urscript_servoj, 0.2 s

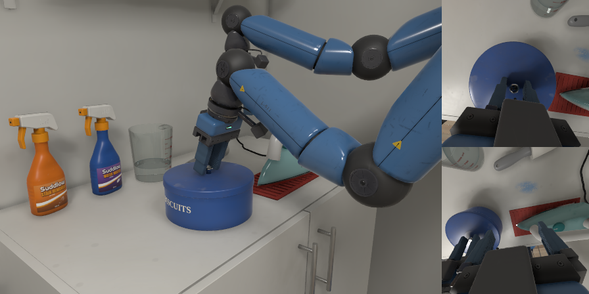R joints -21 59 53 0 -112 21, 676 10 1054, 0 0 -100, 0 -100 0, 94. L joints -4 24 100 -2 -103 4, 622 181 968, 35 0 -94, 0 -100 0, 36. Torso joints 687. Camera 104 740 1217, 63 -73 -26, -76 -65 -1
servoj([-0.3618, 1.0246, 0.9273, 0.0000, -1.9523, 0.3622]) # right
rq_move(0) # right
servoj([-0.0746, 0.4168, 1.7369, -0.0278, -1.8008, 0.0635]) # left
rq_move(157) # left
set_torso([0.687])

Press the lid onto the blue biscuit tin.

servoj([-0.3620, 1.0244, 0.9264, 0.0000, -1.9512, 0.3624]) # right
servoj([-0.0746, 0.4196, 1.7376, -0.0277, -1.8046, 0.0633]) # left
rq_move(122) # left
